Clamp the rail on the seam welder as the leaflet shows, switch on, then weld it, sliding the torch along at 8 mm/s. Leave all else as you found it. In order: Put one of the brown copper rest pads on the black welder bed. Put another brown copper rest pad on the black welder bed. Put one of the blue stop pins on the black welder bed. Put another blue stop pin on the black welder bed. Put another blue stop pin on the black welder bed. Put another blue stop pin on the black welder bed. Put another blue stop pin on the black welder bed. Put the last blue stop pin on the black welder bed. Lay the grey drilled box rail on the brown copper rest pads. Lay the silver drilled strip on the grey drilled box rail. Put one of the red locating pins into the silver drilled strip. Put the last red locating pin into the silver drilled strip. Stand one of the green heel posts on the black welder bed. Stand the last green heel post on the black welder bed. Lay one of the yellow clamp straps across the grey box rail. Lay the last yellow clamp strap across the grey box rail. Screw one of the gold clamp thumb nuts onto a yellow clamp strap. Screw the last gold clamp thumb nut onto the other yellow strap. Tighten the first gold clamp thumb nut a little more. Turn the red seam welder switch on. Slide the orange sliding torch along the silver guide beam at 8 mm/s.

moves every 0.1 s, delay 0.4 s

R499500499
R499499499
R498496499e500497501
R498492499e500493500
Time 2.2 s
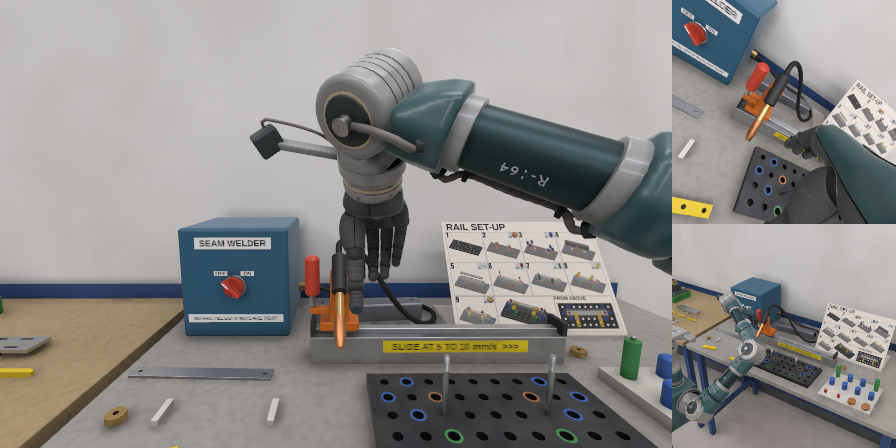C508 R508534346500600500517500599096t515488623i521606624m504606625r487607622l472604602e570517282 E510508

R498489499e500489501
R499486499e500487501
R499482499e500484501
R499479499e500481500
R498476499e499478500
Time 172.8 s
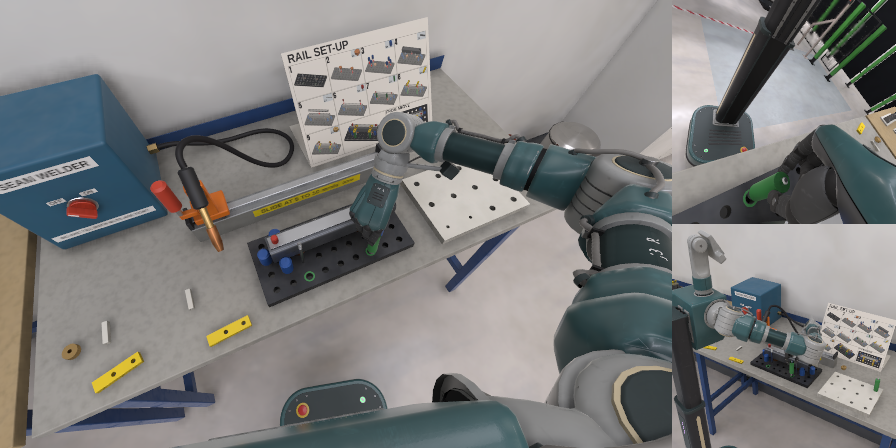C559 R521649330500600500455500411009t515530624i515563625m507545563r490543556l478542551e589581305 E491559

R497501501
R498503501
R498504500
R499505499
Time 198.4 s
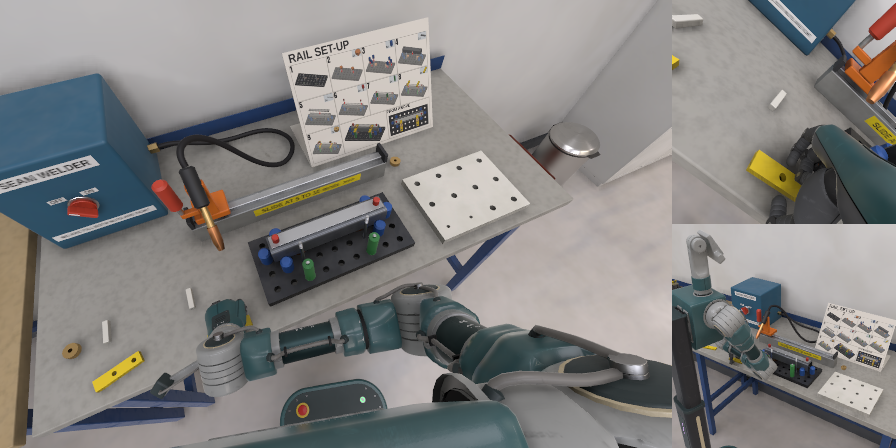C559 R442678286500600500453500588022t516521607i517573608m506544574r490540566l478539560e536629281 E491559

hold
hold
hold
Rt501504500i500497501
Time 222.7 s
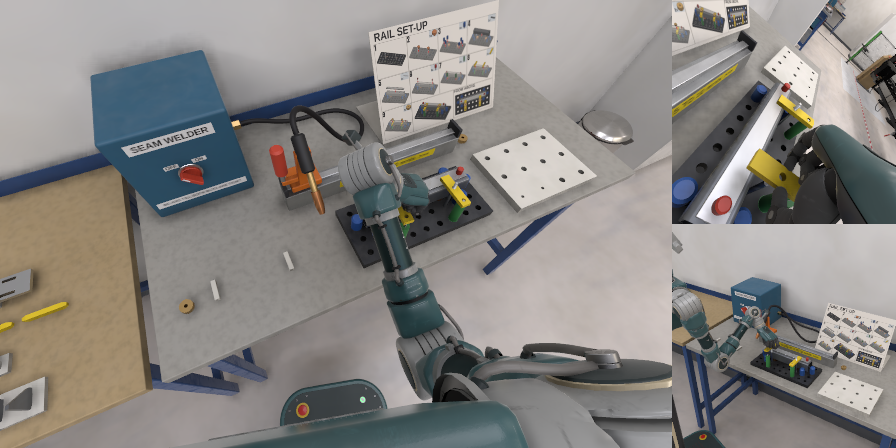C559 R535647347500600500592500538010t518529607i518563608m506545563r490542556l478542551e539635266 E491559

R500503499
R500504499500498500500
R499505499
R499505499
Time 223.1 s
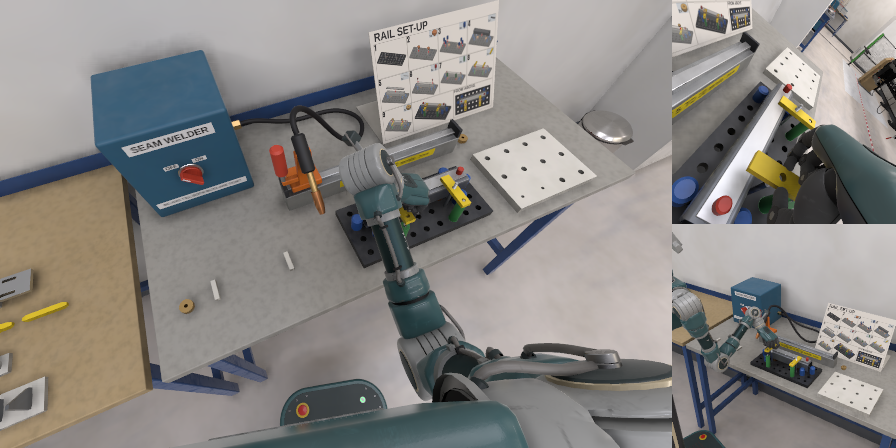C559 R535647347500600500591500541010t517529607i518564609m506545563r490543556l478542551e539635266 E491559

R499505499
R499505499
R499505498
R499505498
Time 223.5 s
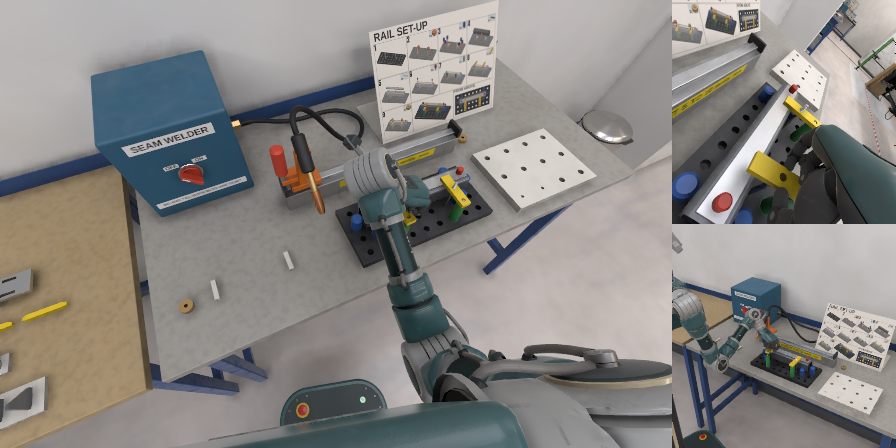C559 R536649347499600501590501544010t517529607i518564609m506545563r490543556l478542551e541635264 E491559

R499505499
R499505499
R499505499
R499505499
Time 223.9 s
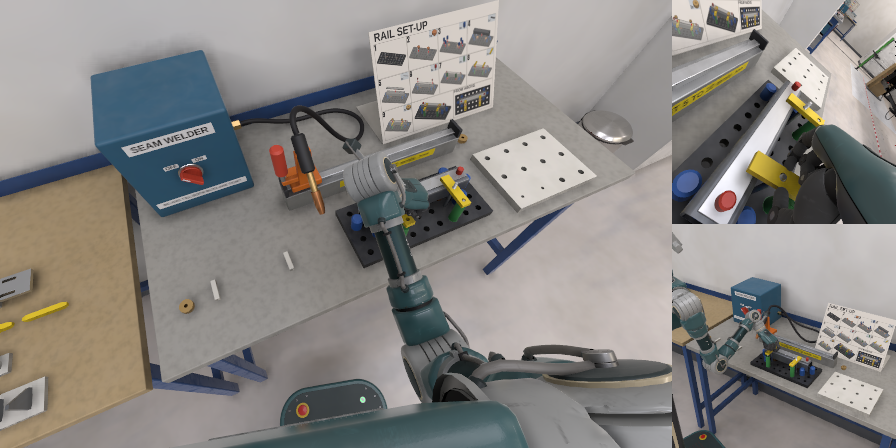C559 R536652347499600501590501544010t517529607i518564609m506545563r490543556l478542551e541636263 E491559

R499505499
R499504499
hold
hold
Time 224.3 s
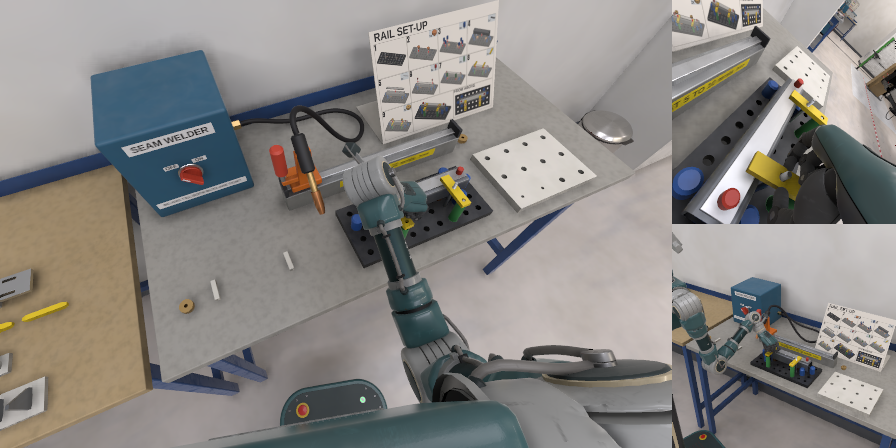C559 R536654347499600501590501544010t517529607i518564609m506545563r490543556l478542551e540636262 E491559

Rt501510496i502488494
Rt500503499i500496499
R500500499t500499500i500501500
R500498499t500498500
R500492499t500498500i500502500
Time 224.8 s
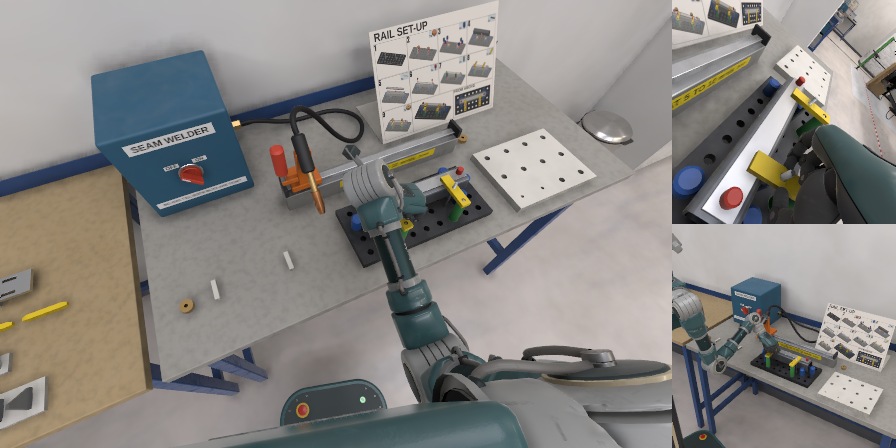C559 R536655347499600501590501544010t517529607i518564609m506545563r490543556l478542551e540636262 E491559

R499485499t500497500i500503500
R499472499t499494501i499507500m500499502r500499502l500499501
R500463500500499500500t499492500i499508499m500499506r500498503l500499503e502495518
R508460508500495500500t499495499m500498507r501497504l500499504e510492524
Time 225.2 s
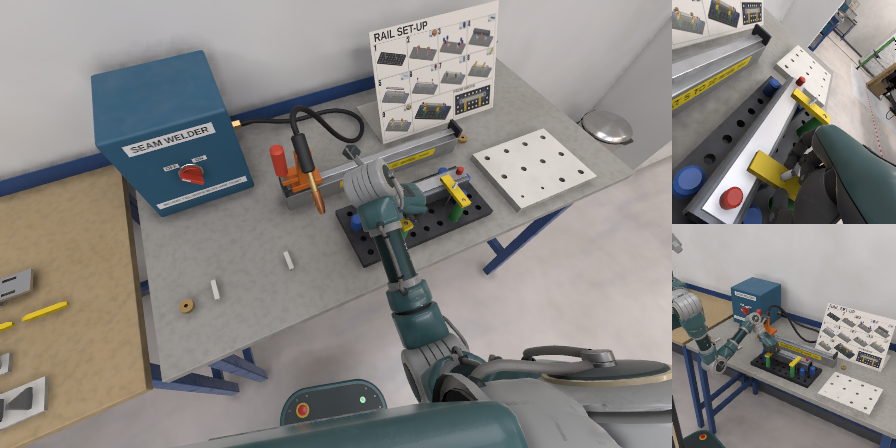C559 R536655347499600501590501544012t517528607i518565609m506545563r490543556l478542551e541636262 E491559

R519465518500490500500t500498499m500499507r500499506l501498506
R528477527500486500500m500500505r500500504
R530491530500484500500m500501504r500500502l500500502
R524502523500487500500r500500502l500500502
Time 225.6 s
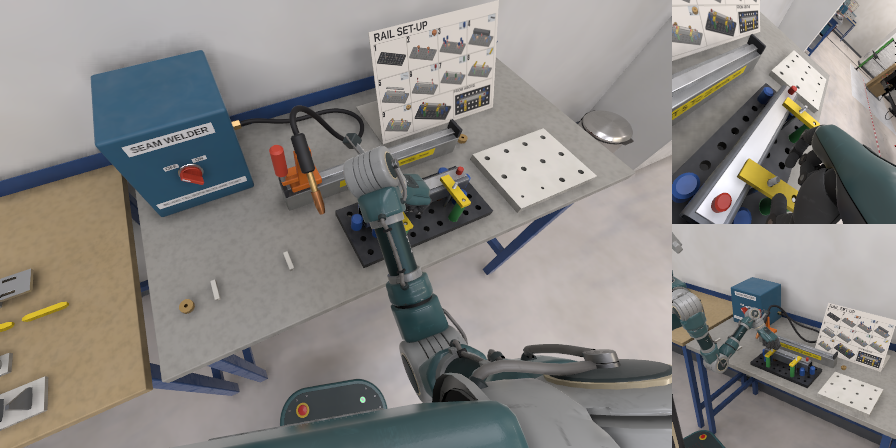C559 R536646347499600501589501545021t516521608i517571609m506544565r490542558l478541552e540635266 E491559

R515506514500492500500r500500502
R506505505r500500502
Rr500500502
hold
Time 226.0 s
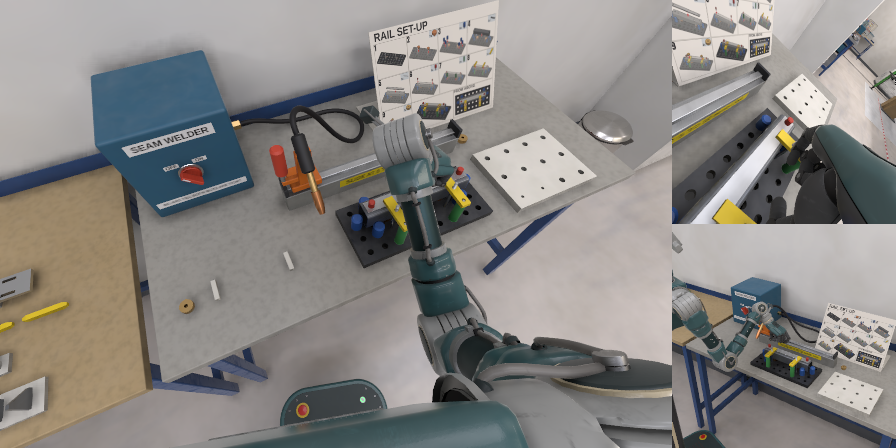C559 R545636357499600500580501559024t516519607i517574608m506543573r490541563l478540558e548631274 E491559

R499500499
hold
Rt500500501i499501502
Rt501496508i499507510
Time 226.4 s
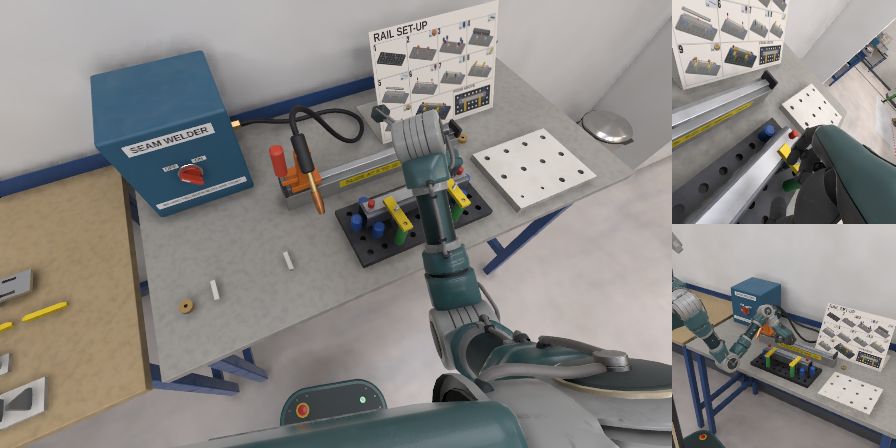C559 R549638361499600500576501565025t516519607i517574608m506543574r490540565l478540559e551631275 E491559

Rt501486516i498519516
Rt500475515i500524513
Rt500475507i501518505
Rt499484500i501511499
Rt498493499
